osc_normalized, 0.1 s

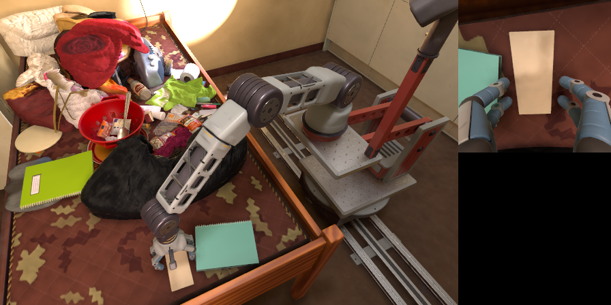R 1007 205 625, 0 1 -100, 100 -10 0, 81, tips 18 -49 147, 18 49 147, -18 49 147, -18 -49 147. Base. Camera 981 592 1504, -26 -61 -74, -91 40 -1

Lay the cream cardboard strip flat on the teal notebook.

[0.000, 0.000, -0.017, 0.000, 0.000, 0.000, -0.29, 0.000, 0.000, 0.000, 0.000, 0.000, 0.000, 0.000, 0.000, 0.000, 0.000, 0.000, 0.000, 0.000, 0.000, 0.000]
